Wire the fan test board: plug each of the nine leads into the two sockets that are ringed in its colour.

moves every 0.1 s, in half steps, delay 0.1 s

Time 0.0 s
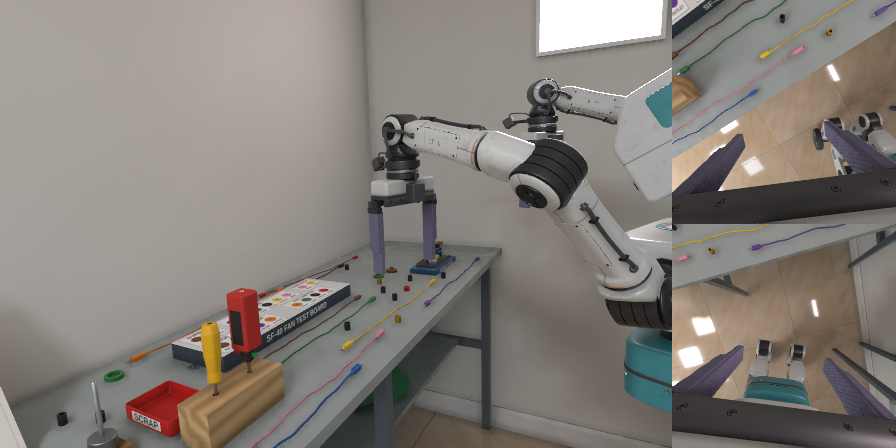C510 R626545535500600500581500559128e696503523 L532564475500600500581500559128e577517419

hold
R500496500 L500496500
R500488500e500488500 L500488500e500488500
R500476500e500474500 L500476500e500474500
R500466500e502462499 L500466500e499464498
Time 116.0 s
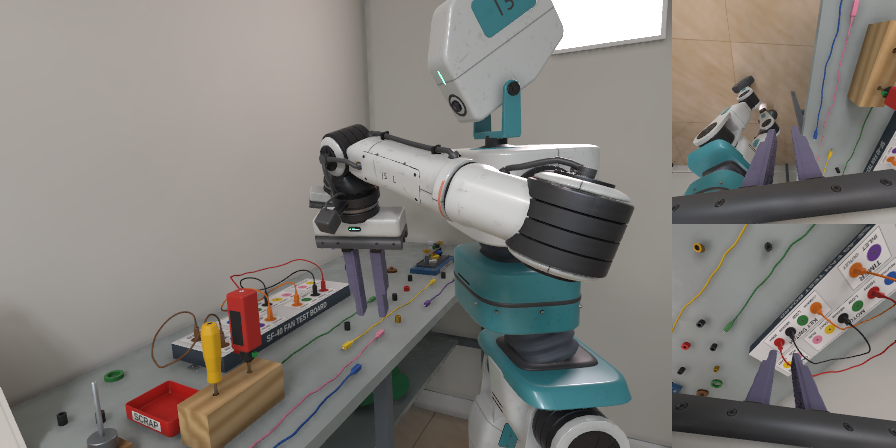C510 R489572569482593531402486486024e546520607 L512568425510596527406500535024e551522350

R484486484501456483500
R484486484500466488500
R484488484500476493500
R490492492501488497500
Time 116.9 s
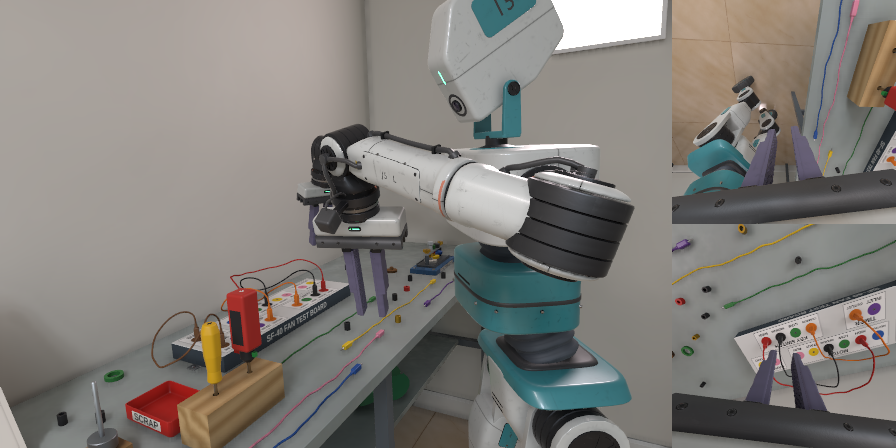C510 R484568564485596526414500449024e541518604 L512568425510596527406500535024e551522350

B500500484
B500500473
R501500502 L499500503 B500500463
R501500502 B500500454
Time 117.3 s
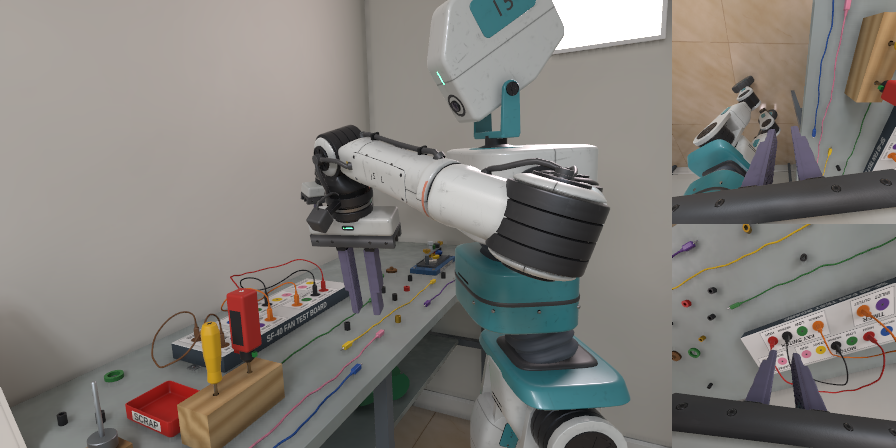C510 R489568571487595527411500454024e551518608 L508568430512596527408500540024e541522354

R501500502 B500500445
R501500502 B500500438
R501500502 B500500432
B500500427
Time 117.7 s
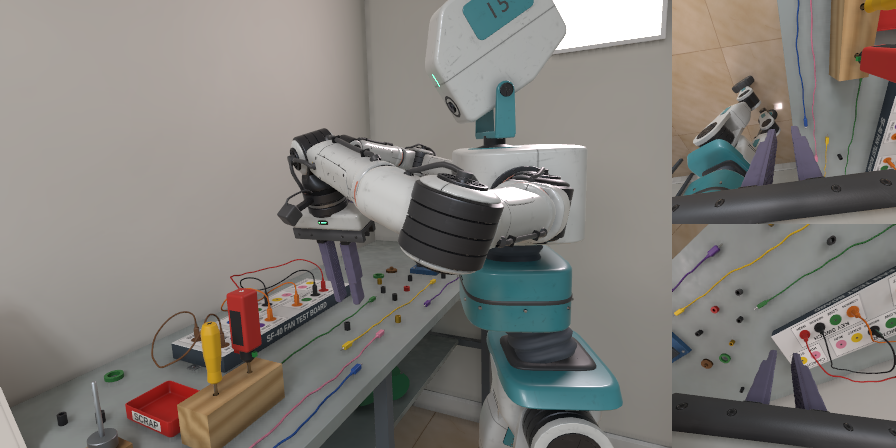C510 R504568586491595528405500468024e569518613 L502568444516596525415500553024e524522363

B500500424
B500500423
B500500424
B500500425
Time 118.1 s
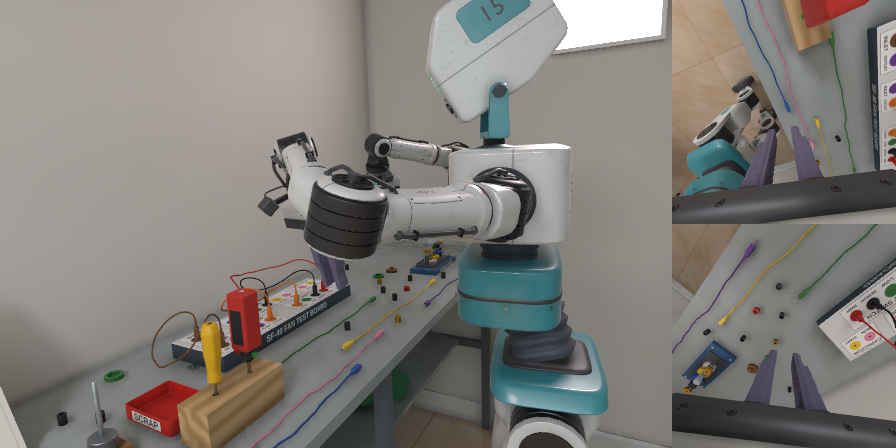C510 R532568605497596529400500491024e600518616 L496568467521596520430500572024e499522383

B500500428
B500500434
B500500440
L500500500 B500500447
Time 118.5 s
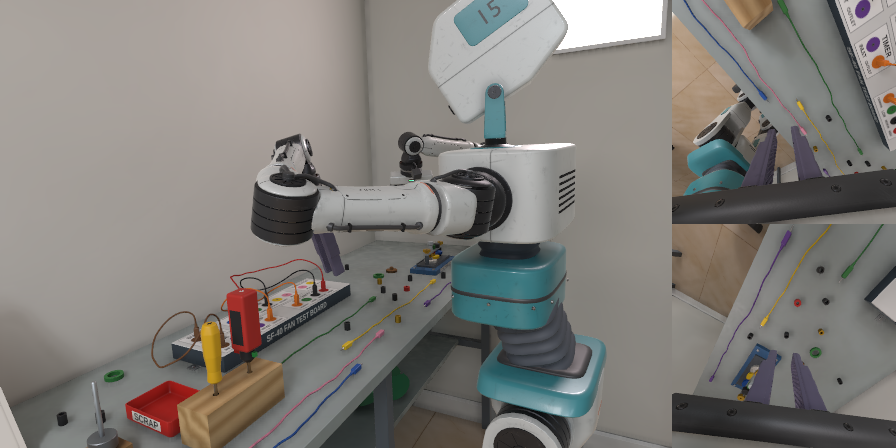C510 R564568617505596529401500516024e636518610 L497568492525596514450500586024e477522412

B500500456
B500500466
L499500498 B500500476
R497500499 B500500487
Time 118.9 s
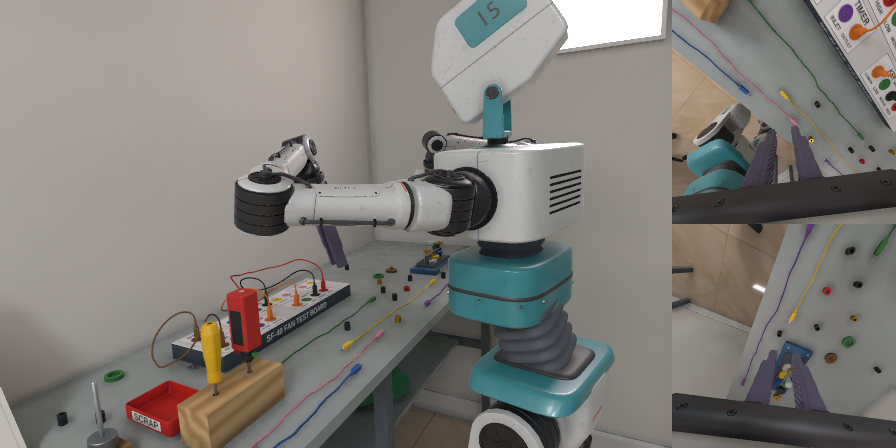C510 R582568620508596528404500528024e651518605 L499568505527596511461500592024e470522426

L499500498
R497500499
hold
hold
